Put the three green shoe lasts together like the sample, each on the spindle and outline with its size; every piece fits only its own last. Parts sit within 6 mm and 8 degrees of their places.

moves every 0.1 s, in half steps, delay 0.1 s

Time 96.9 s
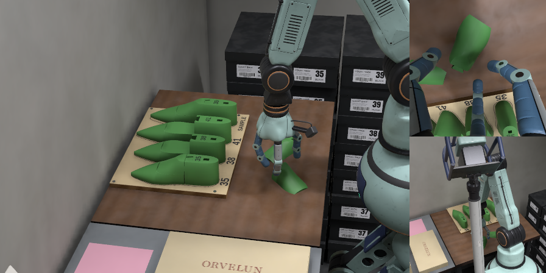C533 R533747597499600500416499446059t500431647i520512650m483510649e564603597

Ri491494498
hold
hold
hold
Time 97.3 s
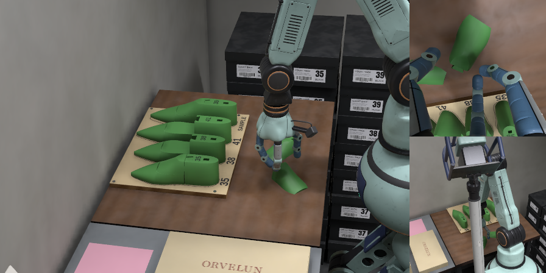C533 R533747597499600500416499446044t500430646i509505647m491505647e564603597

R499518503
R498534505499498498500
R497542503
R500542500
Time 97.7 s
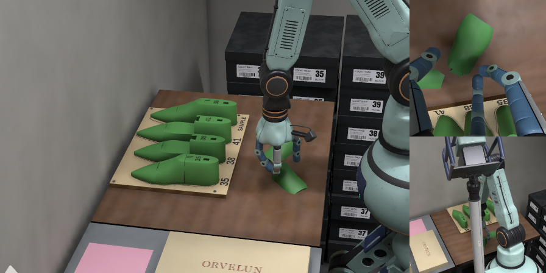C533 R533752597500600499416500446044t500430646i509505647m491505647e560605597

R503534501
R503522503
R503512501
Ri499500499
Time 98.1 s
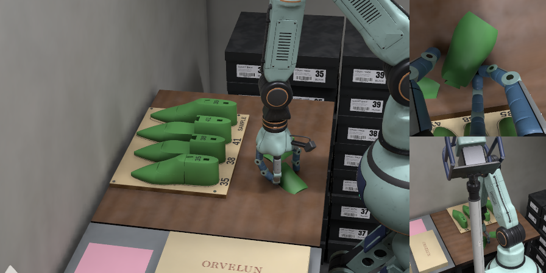C533 R533758598500600499416500446044t500430646i509505647m491505647e552610598

hold
Ri500501499
Rt500512500i500501500m500501500
Rt500527500
Rt500524500
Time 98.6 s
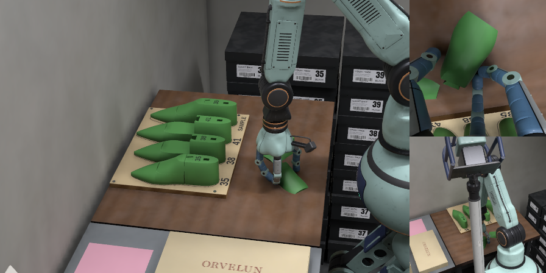C533 R533758598500600499416500446042t500433647i508505646m491505647e552611598

R500500500t500525498i501499500
Rt500533495i501494500m500497500
Rt500534493i501489499m499492499
Rt500534492i501482498m499486499
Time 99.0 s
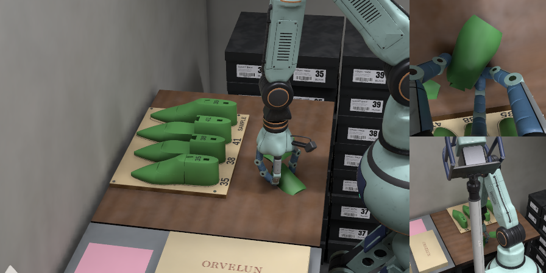C533 R533758598500600499416500446037t500449647i508512647m492511647e552610598

Rt500534491i498480496m500481497
Ri495479494m503480495
hold
hold
R497480503502504499500
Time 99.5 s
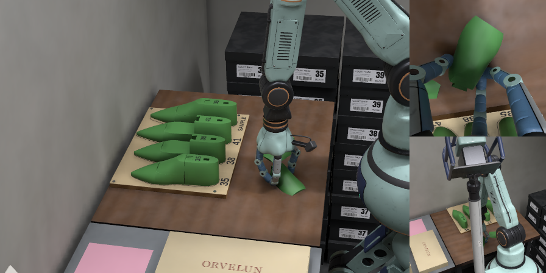C533 R533758598500600499416500445036t500451647i508513648m492512648e552610598

R492454507502510499500
R478434522500528500500
R463426536498548501500
R452434547500562500500
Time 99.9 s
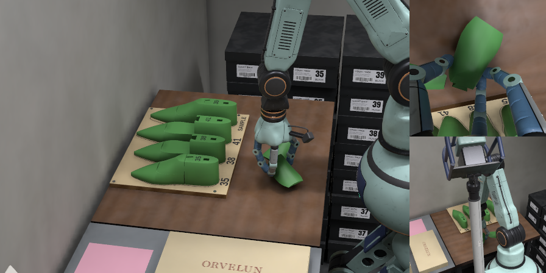C533 R531749600500600500411500454036t500451647i508513649m492512649e560605598

R449452551500566500500
R448464553501568502500
R448472553501570502500
R448478553500570500500
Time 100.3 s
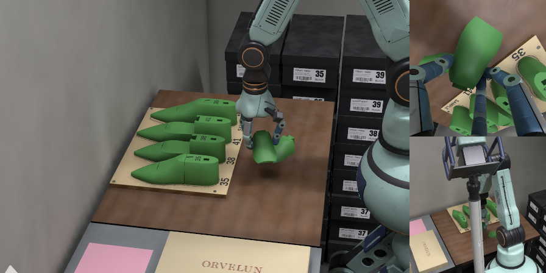C533 R521737611499600499400499502036t500451647i508513649m492512649e567601601

R448482553502570499500
R448486553503568501500
R448490553503570501500
R450492552501568502500
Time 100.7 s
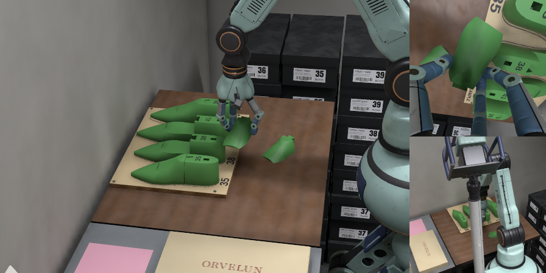C533 R509733623499600500415499553036t500451647i508513649m491512649e563604605

R449494551501568502500
R448496553503570501500
R448498553503570501500
R449502551503568501500
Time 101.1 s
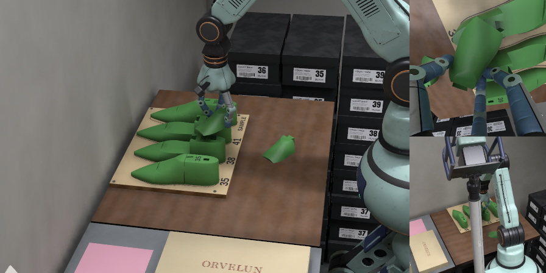C533 R499732633499600501448499585036t500451647i508513649m491512649e557609610

R449506551503568501500
R454508546503562501500
R463512541503552501500
R473516528503538501500
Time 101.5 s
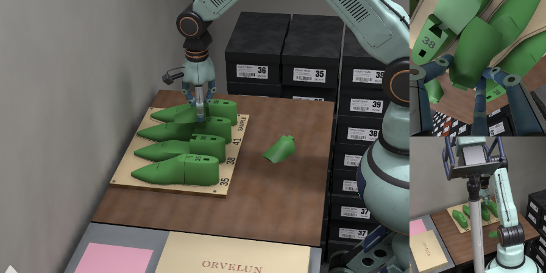C533 R487733645500600503503497600036t500451647i508513649m491512649e549616615

R480518519501526502500
R491510510501512502500
hold
R500500500
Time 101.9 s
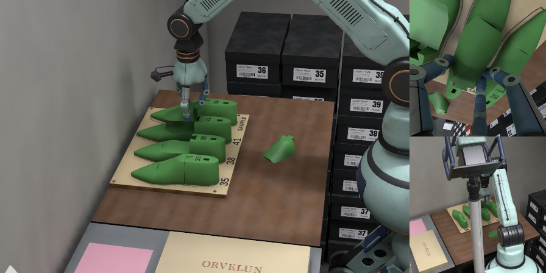C533 R482736650500600503523497597036t500451647i508513649m491512649e545621618

R499500498500500500500
hold
R500500500
R501502502503498503500
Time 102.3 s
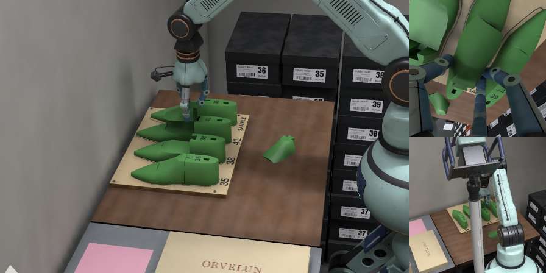C533 R482736650500600503524497597036t500451647i508513649m491512649e545621618

R499504503509496505500
hold
R498502501
R500504500
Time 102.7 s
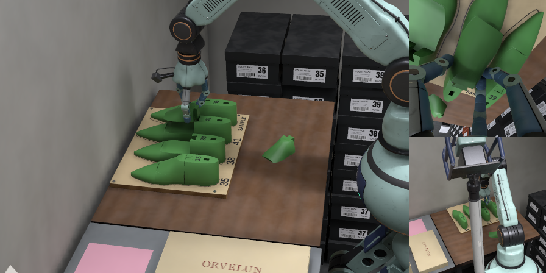C533 R482736650498600507522494597036t500451647i508513649m491512649e546620617

R500506500
R500508500
R500508500
R500508500
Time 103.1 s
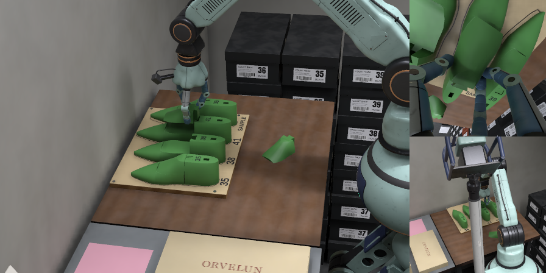C533 R482738650498600507522493597036t500451647i508513649m491512649e545621618

R500508500
hold
hold
hold
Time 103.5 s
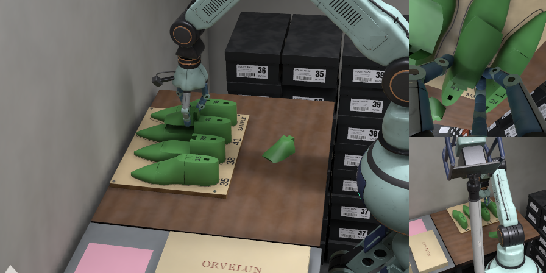C533 R482739650498600507522494597036t500451647i508513649m491512649e545622618

R502508499501500504500
R504516499502500506500
R502522499
R500524500500500500500
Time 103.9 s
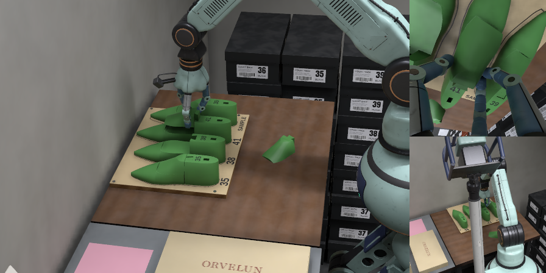C533 R482741650496600508522493597036t500451647i508513649m491512649e545622618

R500522500499500498500
R500516500499500496500
R500510500
R500506500
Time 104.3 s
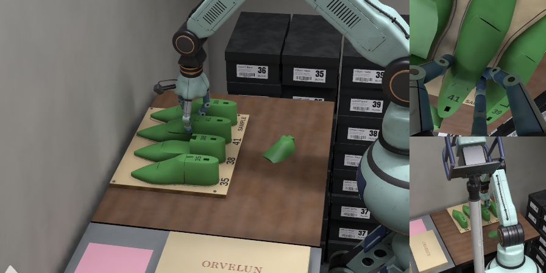C533 R482746650497600508522493597036t500451647i508513649m491512649e542624619

hold
R500502500
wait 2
Rt500493500i510506500m490506500
Rt500490500i509505499m491505499
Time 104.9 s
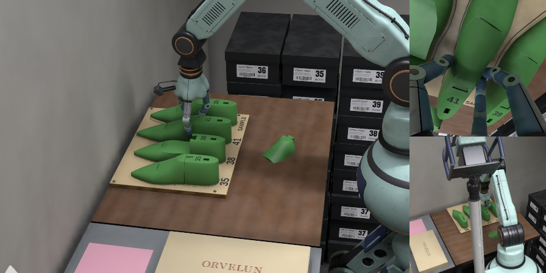C533 R482746650497600507522494597036t500451647i508513649m491512649e542625619

Rt500487499i509505499m491505499
Rt500493500i510505499m490505499
Rt500502500i513503500m487504500
Rt500507500i514502500m488502500
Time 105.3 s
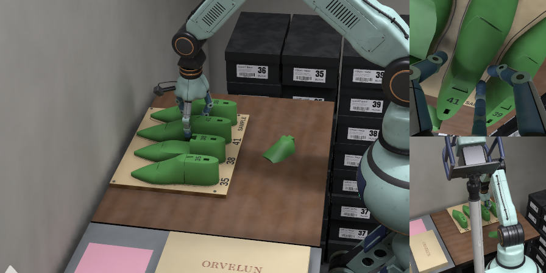C533 R482747650497600507522493597057t500440646i517518647m482517648e542625619

Ri511501500m492500500
Rt500504500i506500499m496499499
Rm498499499
hold
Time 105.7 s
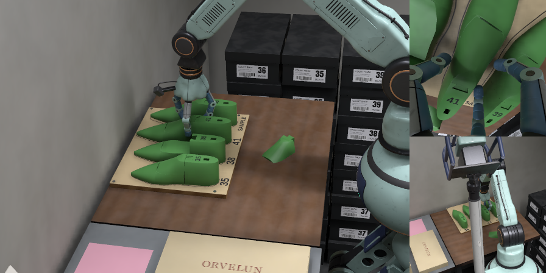C533 R482747650497600507522493597067t500447647i531519647m470519647e542625619

Ri501500500
hold
R500496500
R499474498
R502452495500498500500
R528444489498488501500
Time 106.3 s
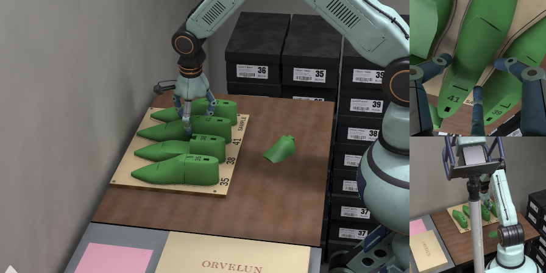C533 R482744650497600507522493597067t500448647i532519647m469518647e543624619

R558450483497474499500
R589468479497460497500
R610490478497450497500
R616504477496448495500
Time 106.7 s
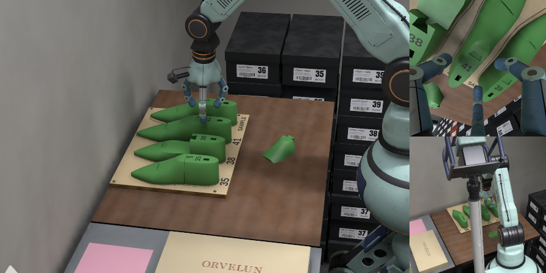C533 R494734647496600506503495600067t500448647i532519647m469518647e553613615

R620510476496446495500
R615518475496448495500
R615524475496448495500
R600532479498454494500
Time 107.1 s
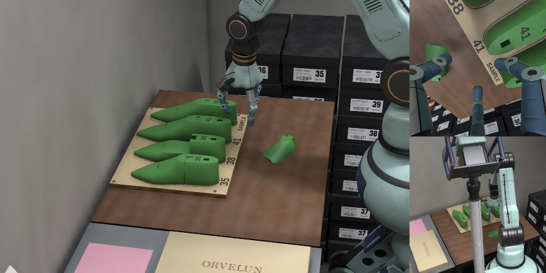C533 R520736642497600502464497593067t500448647i532519647m469518647e565604612

R582540484498462494500
R554542489499476496500
R526536494499488498500
R510520498
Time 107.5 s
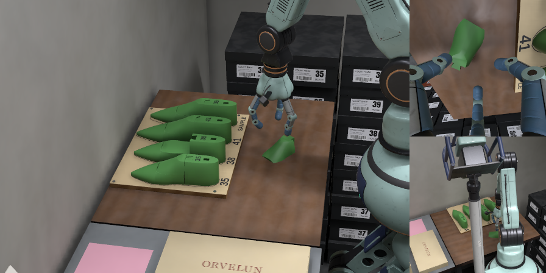C533 R537744638499600500439499580067t500448647i532519647m469518647e567604614

hold
R500500500
hold
Rt500489500i491494500m509495500
Rt500485500i492495503m508495503
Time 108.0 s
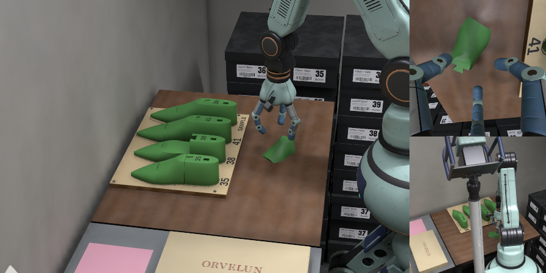C533 R539747638500600500438500578067t500448647i532519647m469518647e566605615

Rt500486500i492495503m509495503
Rt500492499i491495501m509494501
Rt500496500i488493499m513492498
Ri487492498m513492497
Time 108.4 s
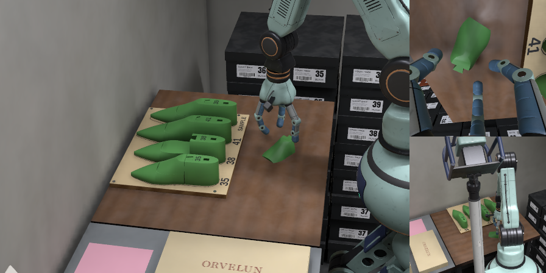C533 R539747638500600500438500578063t500432647i523514650m479513650e566605615

Ri489493498m509495498
Ri493496498
hold
hold
